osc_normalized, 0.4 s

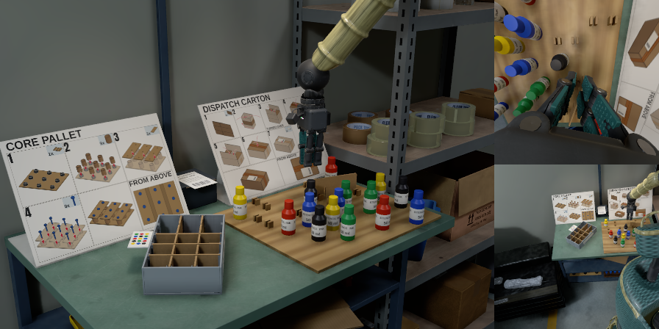R 749 -481 141, 0 0 -100, 66 -75 0, 14. Base. Camera 368 1042 670, 33 -88 -33, -94 -35 0

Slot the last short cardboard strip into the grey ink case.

[-0.167, -0.323, -0.080, -0.002, 0.004, 0.009, 0.75, 0.000, 0.000, 0.000]
